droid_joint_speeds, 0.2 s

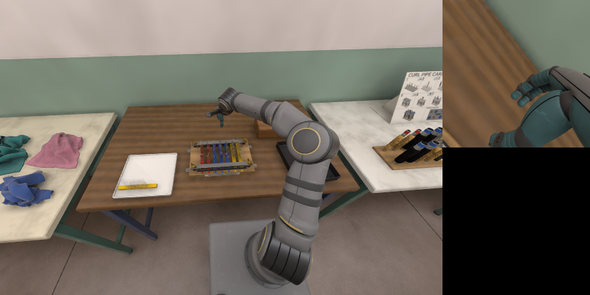R joints 30 41 61 85 -59 44 40, 603 116 134, 0 0 -100, 99 12 0, 49, tips 13 10 105, 18 71 105, 4 71 105. Torso joints 508. Base. Head -4 50. Camera 17 153 636, 64 -5 -77, -7 -100 0

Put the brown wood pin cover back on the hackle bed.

[0.44, 0.03, -0.03, -0.13, 0.11, 0.02, -0.19, 0.42, 0.000, 0.012, 0.000, 0.000, -0.009, 0.000, 0.000, 0.006, 0.000, 0.000, 0.000, 0.000, 0.00, 0.00, 0.00]
